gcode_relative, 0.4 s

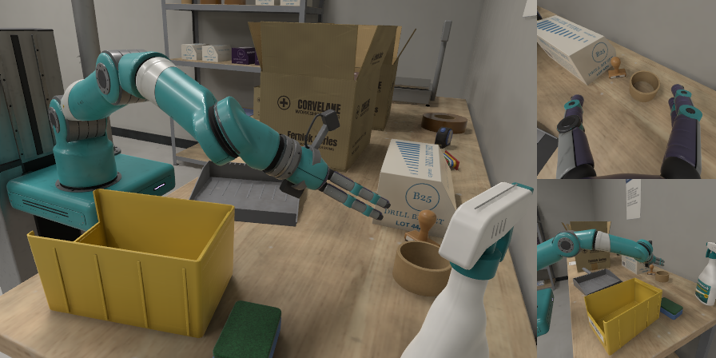R 713 -62 147, 69 56 -46, 65 -76 4, 106, tips 0 -64 122, 10 62 123, -10 62 123. Camera 794 -597 384, -36 85 -39, 91 40 3

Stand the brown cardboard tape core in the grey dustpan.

G91 G1 X49.8 Y13.0 Z-22.6 A4.5 B-2.4 C-15.3 S105.9
